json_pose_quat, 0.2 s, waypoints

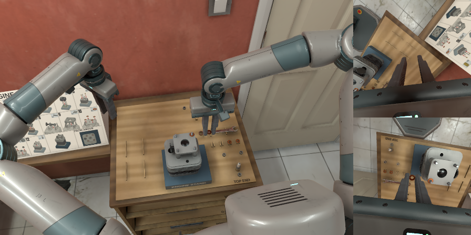R 486 10 240, 0 0 -100, 0 100 0, 17. L 585 348 284, 0 0 -100, 69 73 0, 32. Base. Camera -5 151 1017, 59 -4 -81, -12 -99 -4
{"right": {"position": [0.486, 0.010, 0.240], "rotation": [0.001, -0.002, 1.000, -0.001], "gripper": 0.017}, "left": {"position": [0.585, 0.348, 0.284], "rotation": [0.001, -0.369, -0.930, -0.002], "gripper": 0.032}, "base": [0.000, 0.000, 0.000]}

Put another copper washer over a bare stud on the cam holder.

{"right": {"position": [0.445, 0.057, 0.253], "rotation": [0.002, -0.004, 1.000, -0.001], "gripper": 0.012}, "left": {"rotation": [0.000, -0.370, -0.929, -0.002]}, "base": [0.001, 0.000, 0.000]}
